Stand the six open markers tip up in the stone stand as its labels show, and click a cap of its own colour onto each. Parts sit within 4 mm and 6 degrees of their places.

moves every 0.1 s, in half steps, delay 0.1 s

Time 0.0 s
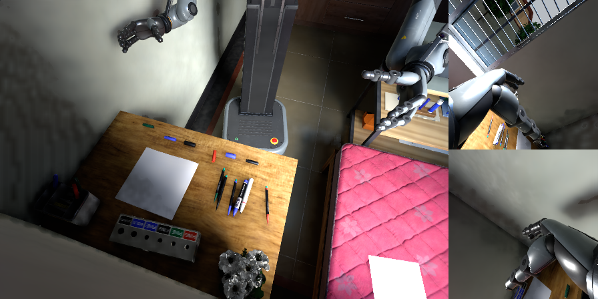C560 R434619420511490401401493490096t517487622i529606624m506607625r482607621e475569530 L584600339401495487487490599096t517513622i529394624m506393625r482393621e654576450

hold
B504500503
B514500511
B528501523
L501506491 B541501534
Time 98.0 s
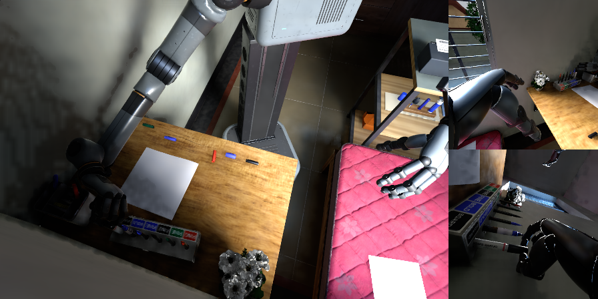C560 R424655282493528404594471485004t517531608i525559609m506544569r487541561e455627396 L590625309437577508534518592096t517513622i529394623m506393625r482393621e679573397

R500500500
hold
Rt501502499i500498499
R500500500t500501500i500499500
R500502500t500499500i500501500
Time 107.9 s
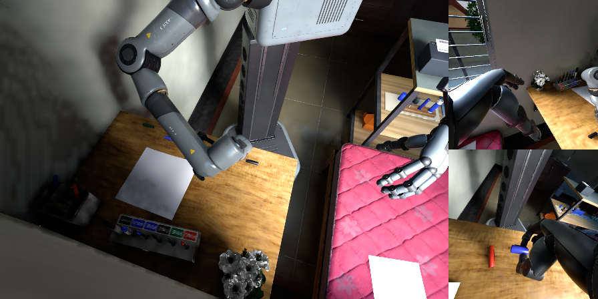C560 R505680346480598503568512572006t517530607i525559609m506544568r487542560e443608381 L590625309437577509534518592096t517513622i529394623m506393625r482393621e679573397

R470464465479530492500
R468466461478528493500
R466468460478528493500
R465468459477528495500
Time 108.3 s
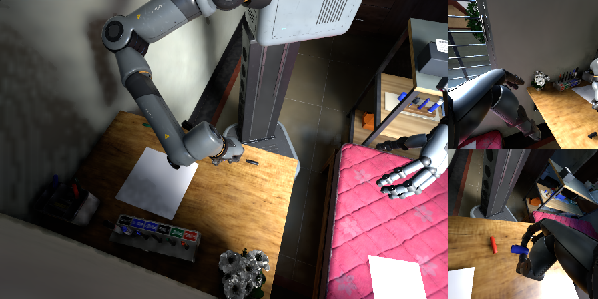C560 R498672338485598491583518553006t517530607i525559609m506544568r487542560e436599389 L590625309437577509534518592096t517513622i529394623m506393625r482393621e679573397

R461468457477528495500
R462468455477528495500i500497499e489480540
R461470454476528497500t501503499i500496498
R458472454473526497500t501504499m500500499r500500499
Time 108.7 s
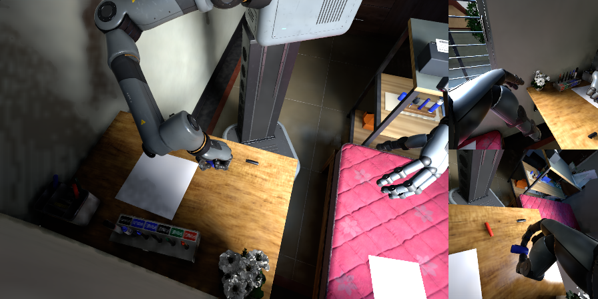C560 R490664327486596477593521530006t517530607i525559609m506544568r487542560e433592397 L590625309437577508534518592096t517513622i529394623m506393625r482393621e679573397

R456470453473526497500m500500498
R455470455472526499500r500500498
R453472454472524499500m500500498
R453474454472522499500
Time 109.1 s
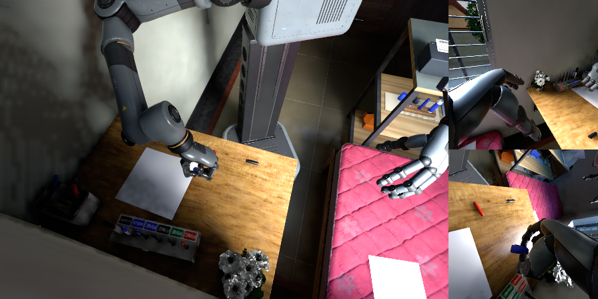C560 R480658316482590461597523507005t517530607i525559608m506544566r487542559e431590406 L590625309437577508534518592096t517513622i529394623m506393625r482393621e679573397

R452474456469522500500
R451476457469522500500
R450478459469522500500
R450478459468520499500
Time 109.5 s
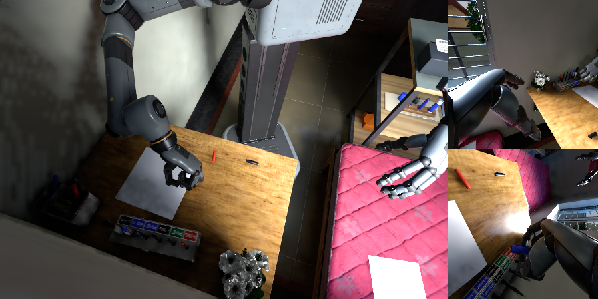C560 R470652306475580446597520486005t517530607i525559608m506544565r487542558e432593413 L590625309437577508534518592096t517513622i529394623m506393625r482393621e679573397

R451480462468520499500
R453482466469520500500
R454484468468520499500
R453486470469522497500
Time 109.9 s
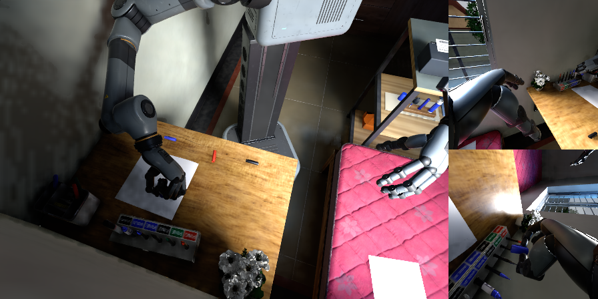C560 R459647297467567433594513467005t517530607i525559608m506544565r487542558e435599418 L590625309437577508534518592096t517513622i529394623m506393625r482393621e679573397

R453488473470522495500
R457490475472522496500
R458492476472524496500
R461494480472524496500
